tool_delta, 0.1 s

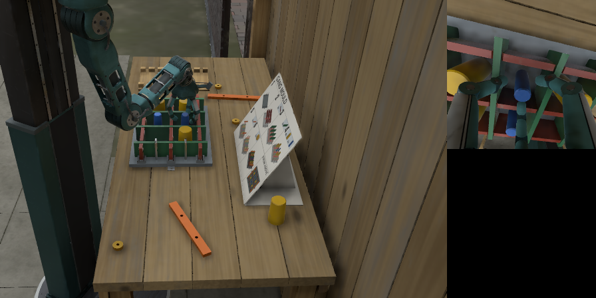R -100 970 1569, 0 100 -1, -24 -1 -97, 56, tips 0 -36 153, 32 18 152, -31 18 153. Base. Camera 1054, 3 58 82, 100 -5 0

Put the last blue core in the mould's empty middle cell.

R500500500500500500501t500499500i500500500m500501500
